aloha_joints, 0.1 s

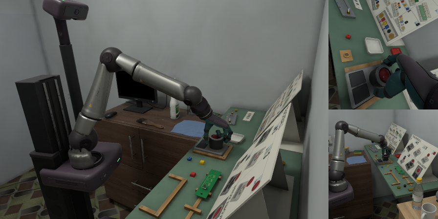R joints -42 28 -41 93 47 38 -47, 595 152 51, -3 -1 -100, 90 44 -3, 67, tips 15 6 125, 23 87 126, 6 87 126, -10 40 66, -22 39 60. Torso joints 543. Base. Camera 630 -694 501, -27 90 -34, 96 27 -6
[-0.725, 0.491, -0.707, 1.617, 0.823, 0.664, -0.822, 0.69, 0.015, 0.006, 0.125, 0.023, 0.087, 0.126, 0.006, 0.087, 0.126, -0.010, 0.040, 0.066, -0.022, 0.039, 0.060, 0.543, 0.000, 0.000, 0.000]

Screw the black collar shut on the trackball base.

[-0.415, 0.557, -0.474, 1.447, 0.958, 1.028, -1.464, 0.69, 0.015, 0.006, 0.125, 0.023, 0.087, 0.126, 0.006, 0.087, 0.126, -0.010, 0.040, 0.065, -0.021, 0.039, 0.060, 0.543, 0.000, 0.000, 0.000]
